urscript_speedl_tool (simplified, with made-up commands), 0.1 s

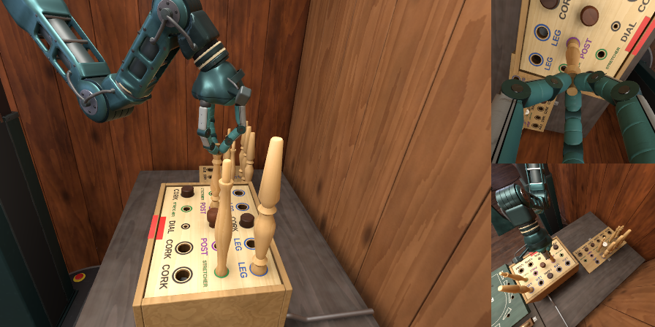R -42 198 481, 0 100 0, -100 0 0, 5, tips 0 -11 152, 8 5 152, -10 6 152. Base. Camera 557, 3 44 90, 100 -8 0

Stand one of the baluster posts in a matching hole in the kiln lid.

speedl(in_tool([-0.001, 0.003, 0.011, 0.00, 0.00, 0.00]), a=5)
rq_move(253)
set_thumb([0.000, -0.061, 0.021])
set_index([0.071, 0.040, 0.030])
set_middle([-0.071, 0.040, 0.030])
set_base([0.000, 0.000, 0.00])
